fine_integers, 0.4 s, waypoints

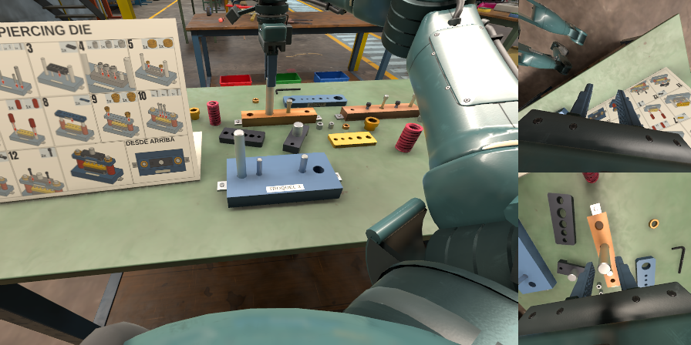R 572 -372 125, -1 -1 -100, 90 -44 -1, 37. L 400 151 231, 0 0 -100, 94 35 0, 40. Base. Head -32 43. Camera 100 -44 331, 62 -39 -68, -53 -85 0
57168,-37162,12471,-26619,-16648,199,3664,39961,15139,23086,-17953,-25735,-17,4041,0,0,0,-5581,7508

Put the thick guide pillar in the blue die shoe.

57135,-37195,6448,-26522,-16759,103,3664,39957,15120,23084,-17950,-25730,-33,4041,-17,2,6,-5577,7507
